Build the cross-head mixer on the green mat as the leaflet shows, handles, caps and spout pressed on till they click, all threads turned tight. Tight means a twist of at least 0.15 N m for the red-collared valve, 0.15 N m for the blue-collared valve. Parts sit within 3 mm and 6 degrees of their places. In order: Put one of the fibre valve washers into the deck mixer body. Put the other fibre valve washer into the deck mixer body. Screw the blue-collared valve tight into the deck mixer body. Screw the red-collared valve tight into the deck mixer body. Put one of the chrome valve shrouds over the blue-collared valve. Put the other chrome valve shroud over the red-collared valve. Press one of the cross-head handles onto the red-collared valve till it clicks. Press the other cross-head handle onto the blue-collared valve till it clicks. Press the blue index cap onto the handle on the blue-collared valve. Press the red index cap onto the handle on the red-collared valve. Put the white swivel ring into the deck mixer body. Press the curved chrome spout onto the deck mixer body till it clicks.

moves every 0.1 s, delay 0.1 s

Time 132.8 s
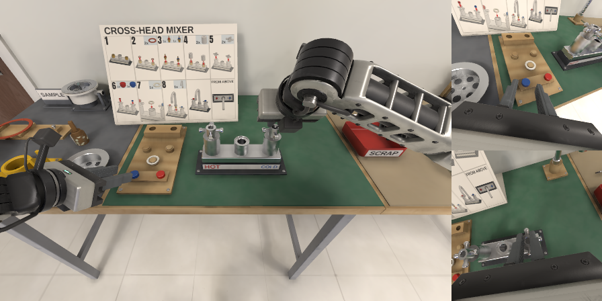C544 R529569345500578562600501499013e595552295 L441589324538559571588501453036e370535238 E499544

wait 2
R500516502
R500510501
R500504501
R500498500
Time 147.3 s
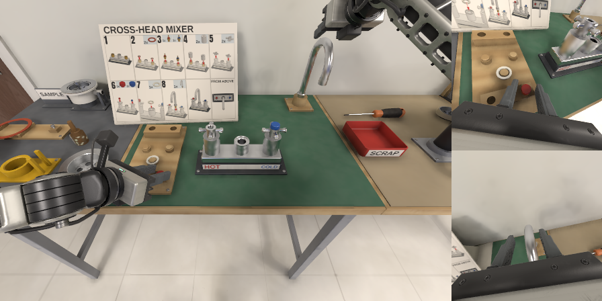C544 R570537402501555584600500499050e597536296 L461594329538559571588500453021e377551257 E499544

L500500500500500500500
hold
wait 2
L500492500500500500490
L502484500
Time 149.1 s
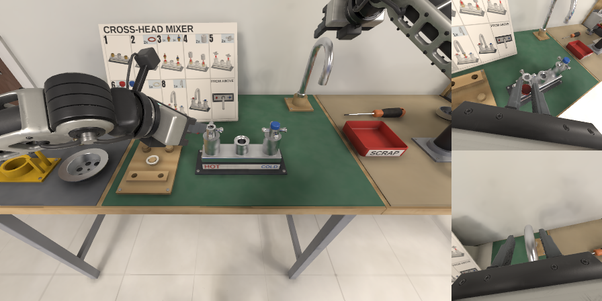C544 R570537402501555584600500499050e597536296 L486564336550559563579500438019e391545282 E499544

L501501501
L506501508
L512501515
L514501517
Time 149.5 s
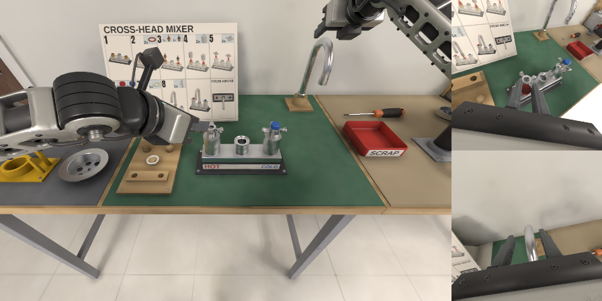C544 R570537402501555584600500499050e597536296 L488564338550559563579500438019e392546284 E499544

L512501515e511498511
L507502510
L504502505
L501504502
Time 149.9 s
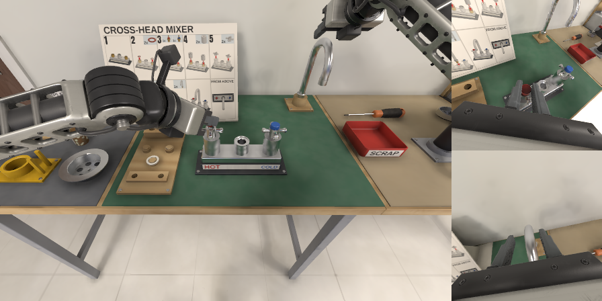C544 R570537402501555584600500499050e597536296 L493565343550559563579500438019e397546288 E499544

L500505501
L500507500
L500508499
L500507499
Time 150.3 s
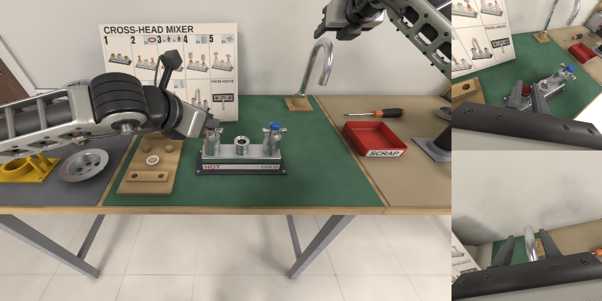C544 R570537402501555584600500499050e597536296 L493568344550559564579500438019e398548288 E499544

hold
hold
L500508501
L500512501
L501512501
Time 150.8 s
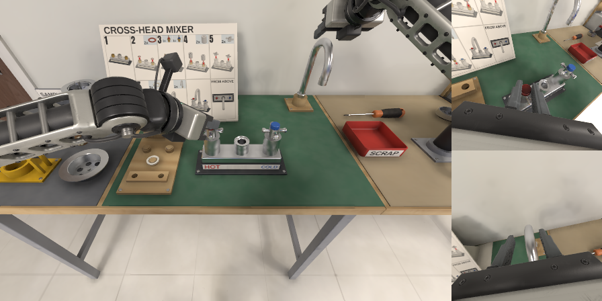C544 R570537402501555584600500499050e597536296 L493568344550558564579500438019e397548288 E499544

L501511501498500501500
L500505501498501501500
L500499500
L500497500
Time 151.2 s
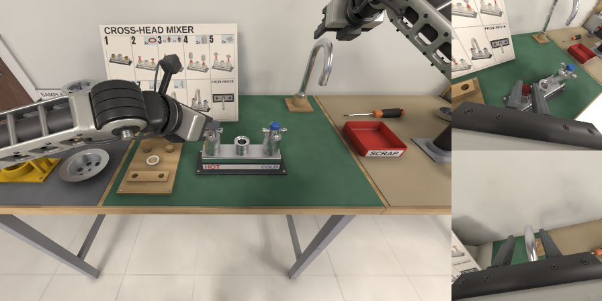C544 R570537402501555584600500499050e597536296 L493568344551557564578500438019e397548288 E499544

hold
L500497500500501500500
hold
hold
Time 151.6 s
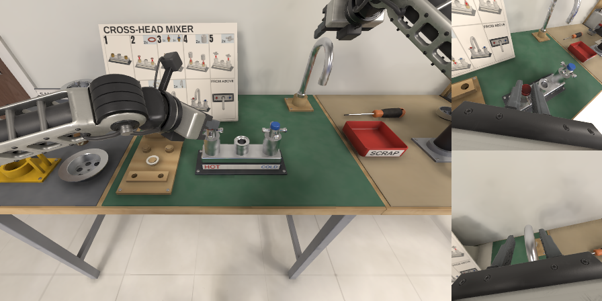C544 R570537402501555584600500499050e597536296 L493568344551559562578500437019e397548288 E499544

L500500500500500500500
hold
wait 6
L500500500500500500516
hold
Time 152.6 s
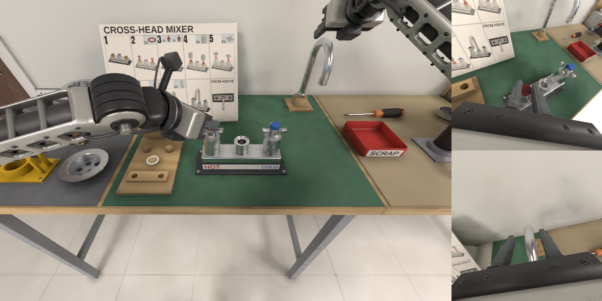C544 R570537402501555584600500499050e597536296 L493568344551560562578499437019e397548288 E499544

hold
hold
hold
L499495498501500500500
L497486496
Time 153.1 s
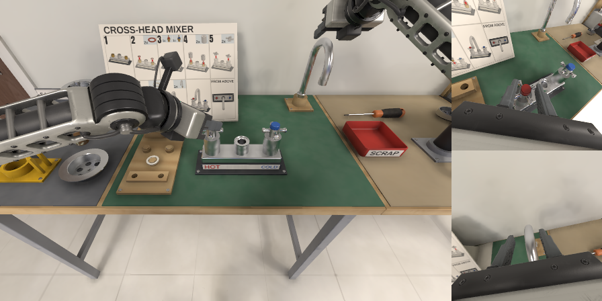C544 R570537402501555584600500499050e597536296 L493568344551560562578500437035e397547288 E499544

L491484495500499500500
L484490494500498500511
L474500495500497501500
L466512495499496501500
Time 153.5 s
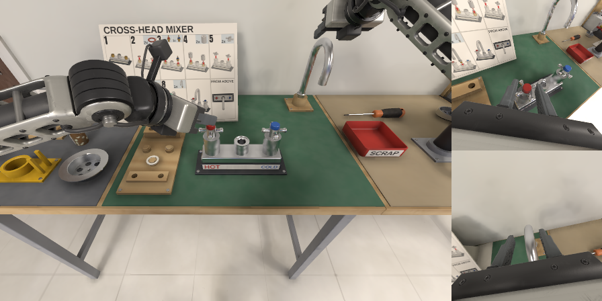C544 R570537402501555584600500499050e597536296 L487563341550559564579500439046e392545283 E499544

L462520495499495500500
L461525494499495500500
L461526494499496501500e477498465
L462527494499496501500e479495465
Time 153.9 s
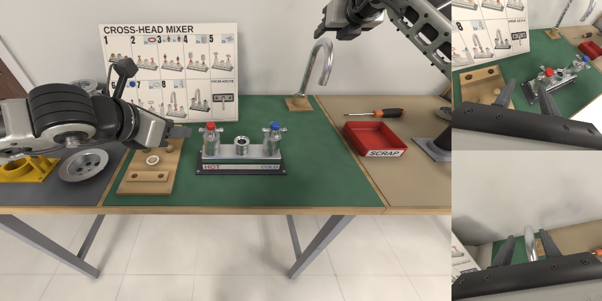C544 R570537402501555584600500499050e597536296 L473570339545560566583500444046e383546272 E499544

L463527493499495500500
L463527493499495500500
L469525497499496501500
L479521502500497501500
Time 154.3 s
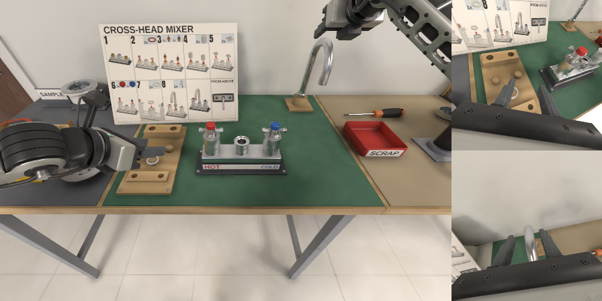C544 R570537402501555584600500499050e597536296 L456582336540561568586500450046e375544257 E499544

L490514503500498500500
L497506501
hold
hold
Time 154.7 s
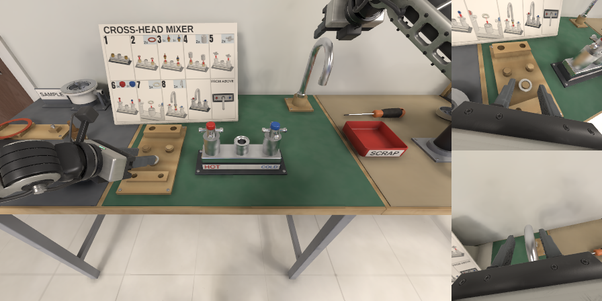C544 R570537402501555584600500499050e597536296 L450588337538561569588500452046e374545254 E499544

L503506506
L506511511
L506513511
L504512508
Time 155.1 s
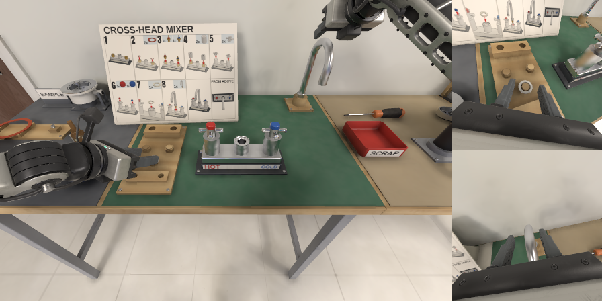C544 R570537402501555584600500499050e597536296 L452592340538562569588500452046e376548257 E499544

L503508504
L501504502
hold
hold
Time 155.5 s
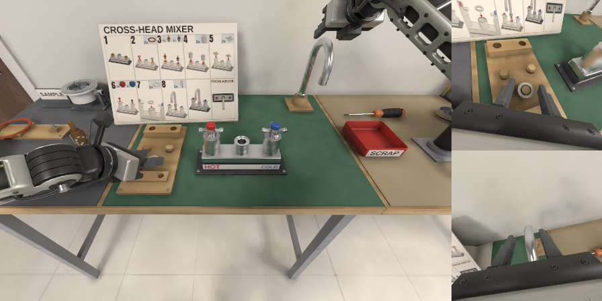C544 R570537402501555584600500499050e597536296 L453595342538562569588500452046e377549259 E499544

L500500499500499501482
hold
L501500500500500500500
hold
